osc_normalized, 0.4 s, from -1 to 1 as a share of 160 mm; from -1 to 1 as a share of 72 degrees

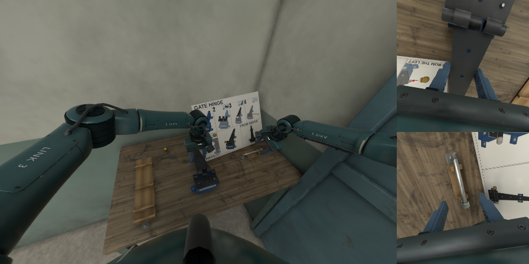R 593 -322 78, 32 10 -94, 89 31 34, 60. L 516 3 91, 0 -1 -100, -32 95 -1, 47. Base. Camera 115 0 573, 77 0 -64, 0 -100 0

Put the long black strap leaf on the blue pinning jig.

[0.000, 0.000, 0.000, 0.000, 0.000, 0.000, -0.10, 0.003, -0.003, -0.067, 0.000, 0.000, 0.000, 0.32, 0.000, 0.000, 0.000]
